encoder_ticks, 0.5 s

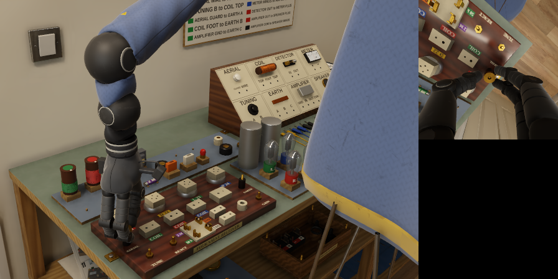R joints 87 -6 -113 102 -69 -8 75, 517 236 69, 0 -2 -100, -53 85 -1, 22, tips 0 -24 177, 15 22 178, -15 20 178. Torso joints 849. Base. Camera -166 665 670, 65 -62 -44, -68 -73 4
3037,1975,762,3203,1259,1962,2904,22,0,-24,177,15,22,178,-15,20,178,849,0,0,2048

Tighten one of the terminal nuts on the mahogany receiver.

3102,1942,695,3211,1348,2006,2291,23,0,-24,177,15,22,178,-15,22,179,847,0,0,2048
